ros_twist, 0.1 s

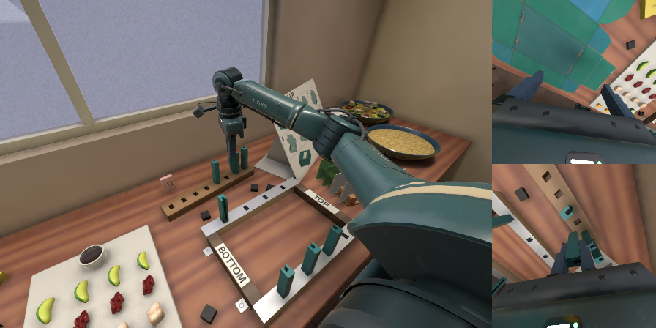R 561 -340 142, 0 0 -100, 95 -31 0, 20. L 341 418 216, 0 0 -100, 30 -95 0, 110. Base. Camera 100 -52 489, 65 -48 -59, -60 -80 0

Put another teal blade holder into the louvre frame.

right_twist: {linear: {x: -0.045, y: -0.026, z: 0.005}, angular: {x: -0.02, y: -0.02, z: -0.67}}
right_gripper: {position: 0.000}
left_twist: {linear: {x: 0.000, y: 0.000, z: 0.000}, angular: {x: 0.00, y: 0.00, z: 0.00}}
left_gripper: {position: 0.110}
cmd_vel: {linear: {x: 0.000, y: 0.000}, angular: {z: 0.00}}
